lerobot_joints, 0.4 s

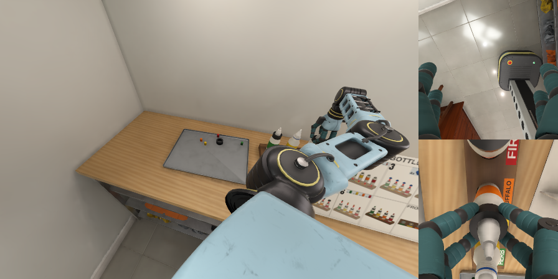R joints 99 128 -94 47 84 -88 162, -48 -774 153, 0 -1 -100, -47 88 0, 20, tips 19 -17 130, 19 19 130, -19 18 130, -19 -17 130. L joints 105 70 -94 103 -83 98 -57, 454 343 264, 0 0 -100, 0 -100 0, 112, tips 19 66 131, 19 -66 131, -19 -66 131, -19 66 131. Torso joints 782. Base. Head -54 44. Camera 99 -66 626, 42 -58 -70, -81 -58 0
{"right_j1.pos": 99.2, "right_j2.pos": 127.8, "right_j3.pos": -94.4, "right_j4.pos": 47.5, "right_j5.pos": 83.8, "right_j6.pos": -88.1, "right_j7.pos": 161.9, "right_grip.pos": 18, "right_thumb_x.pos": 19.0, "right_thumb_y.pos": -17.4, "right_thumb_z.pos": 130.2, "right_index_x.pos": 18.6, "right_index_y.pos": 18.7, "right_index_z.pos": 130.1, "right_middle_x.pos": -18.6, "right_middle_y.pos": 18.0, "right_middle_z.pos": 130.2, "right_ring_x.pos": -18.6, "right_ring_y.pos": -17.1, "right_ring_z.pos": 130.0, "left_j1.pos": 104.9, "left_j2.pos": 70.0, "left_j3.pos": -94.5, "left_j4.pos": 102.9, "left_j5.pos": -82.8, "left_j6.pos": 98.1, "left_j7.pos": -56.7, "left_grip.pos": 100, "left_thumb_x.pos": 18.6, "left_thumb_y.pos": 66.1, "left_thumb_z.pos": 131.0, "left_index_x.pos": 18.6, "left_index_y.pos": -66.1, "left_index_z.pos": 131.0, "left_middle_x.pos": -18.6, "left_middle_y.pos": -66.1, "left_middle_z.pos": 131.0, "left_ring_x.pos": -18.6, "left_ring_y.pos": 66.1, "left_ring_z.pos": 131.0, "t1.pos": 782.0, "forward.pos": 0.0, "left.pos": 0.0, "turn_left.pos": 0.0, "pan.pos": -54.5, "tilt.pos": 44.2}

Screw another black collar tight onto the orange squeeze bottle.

{"right_j1.pos": 98.6, "right_j2.pos": 127.7, "right_j3.pos": -93.7, "right_j4.pos": 47.3, "right_j5.pos": 83.9, "right_j6.pos": -88.4, "right_j7.pos": 158.3, "right_grip.pos": 30, "right_thumb_x.pos": 18.9, "right_thumb_y.pos": -25.8, "right_thumb_z.pos": 130.6, "right_index_x.pos": 18.6, "right_index_y.pos": 26.9, "right_index_z.pos": 130.5, "right_middle_x.pos": -18.6, "right_middle_y.pos": 26.1, "right_middle_z.pos": 130.5, "right_ring_x.pos": -18.6, "right_ring_y.pos": -25.6, "right_ring_z.pos": 130.4, "left_j1.pos": 104.9, "left_j2.pos": 70.0, "left_j3.pos": -94.5, "left_j4.pos": 102.9, "left_j5.pos": -82.8, "left_j6.pos": 98.1, "left_j7.pos": -56.8, "left_grip.pos": 100, "left_thumb_x.pos": 18.6, "left_thumb_y.pos": 66.1, "left_thumb_z.pos": 131.0, "left_index_x.pos": 18.6, "left_index_y.pos": -66.1, "left_index_z.pos": 131.0, "left_middle_x.pos": -18.6, "left_middle_y.pos": -66.1, "left_middle_z.pos": 131.0, "left_ring_x.pos": -18.6, "left_ring_y.pos": 66.1, "left_ring_z.pos": 131.0, "t1.pos": 781.9, "forward.pos": -0.2, "left.pos": -0.1, "turn_left.pos": 0.0, "pan.pos": -54.3, "tilt.pos": 44.3}
